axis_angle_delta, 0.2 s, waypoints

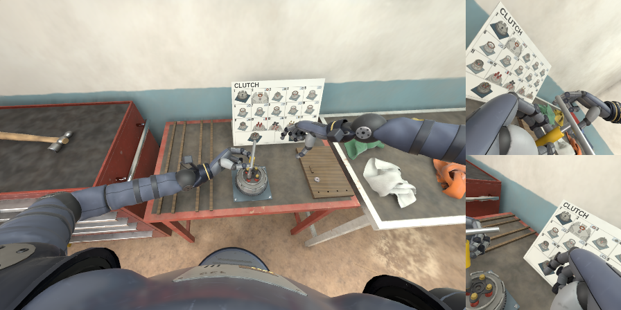R 505 -165 1015, -8 36 -93, 82 55 14, 47, tips 14 4 124, 15 89 124, 6 44 74, -10 41 66, -22 39 60. L 438 -25 1001, -14 -99 3, -99 14 -1, 10, tips 15 -34 124, 23 -60 125, 6 -59 124, -10 -43 56, -22 -42 51. Base. Camera 123 6 1477, 58 5 -82, 8 -100 0

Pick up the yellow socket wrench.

right gripper: 4.7; thumb: 0.0 0.0 0.0; index: 0.0 0.0 0.0; middle: 0.0 0.0 0.0; ring: 0.0 0.0 0.0; little: 0.0 0.0 0.0
left position: 0.1 0.0 -0.3; rotation: 0.00 0.02 -1.00 2.7; gripper: 0.0; thumb: 0.1 -1.7 -0.6; index: -0.1 0.9 -0.3; middle: 0.0 0.9 -0.4; ring: 0.0 0.1 0.0; little: 0.1 0.0 0.0
base: 0.0 0.0 0.0
